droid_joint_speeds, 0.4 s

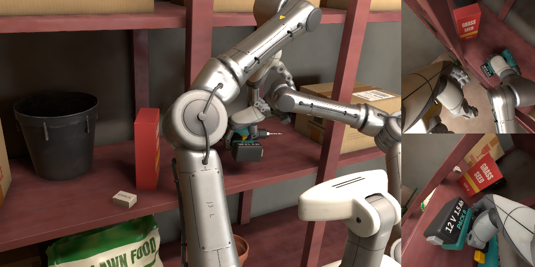R joints 113 67 -81 98 118 -56 -20, 673 -133 94, 26 -2 -96, 30 95 7, 35, tips 14 22 134, 22 74 135, 6 73 135, -11 72 132. L joints 145 34 -73 64 133 -107 156, 485 -115 334, 5 -71 -71, -25 -69 68, 69, tips 12 -8 134, 25 -93 136, 6 -93 135, -11 -94 131. Torso joints 850. Camera -264 486 612, 82 -42 -39, -44 -89 4

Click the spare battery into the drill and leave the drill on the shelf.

[-0.17, -0.06, -0.08, 0.12, -0.14, 0.15, -0.13, 0.80, 0.000, 0.000, 0.000, 0.000, 0.000, 0.000, 0.000, 0.000, 0.000, 0.000, 0.000, 0.000, 0.00, 0.01, 0.00, 0.02, 0.00, 0.01, 0.01, 0.33, 0.000, 0.000, 0.000, 0.000, 0.000, 0.000, 0.000, 0.000, 0.000, 0.000, 0.000, 0.000, 0.001]
